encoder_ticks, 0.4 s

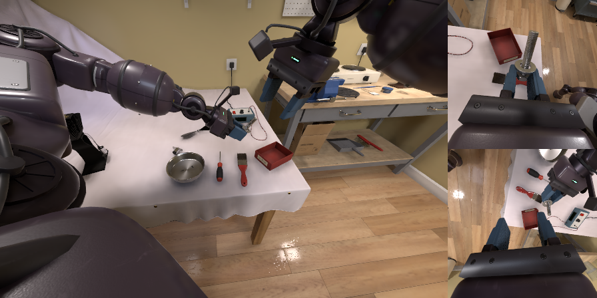R joints 120 29 -59 93 -81 90 -72, 581 153 339, -6 27 -96, 29 93 24, 52. L joints 74 101 -64 126 -79 12 -14, 633 271 188, 53 -64 -55, -77 -64 1, 22. Torso joints 128. Camera 272 53 473, 59 47 -65, 63 -78 0
3409,2381,1379,3110,1126,3076,1231,52,2891,3199,1319,3483,1153,2187,1884,22,128

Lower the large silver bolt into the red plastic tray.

3409,2381,1379,3110,1126,3076,1230,52,2959,3126,1312,3455,910,2356,2184,0,128
